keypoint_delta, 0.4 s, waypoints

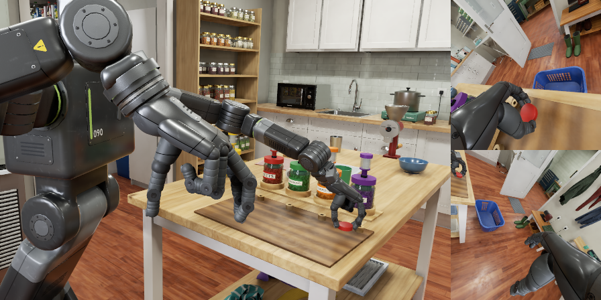R -30 165 421, 0 100 0, 100 0 1, 91, tips 15 -6 124, 24 100 125, 6 100 125, -10 41 66, -21 39 60. L 363 427 997, 0 100 0, -100 0 -2, 35, tips 15 -20 124, 24 -70 126, 6 -71 125, -9 -41 58, -21 -41 53. Base. Camera 480, 1 21 98, 100 -3 0

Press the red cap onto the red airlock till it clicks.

R499499502497501499506500499t500500500m500501500r500500500l500500500 L467449603517500496486500500t501485497i500507498m500508498r499497498l500499498 B500500500
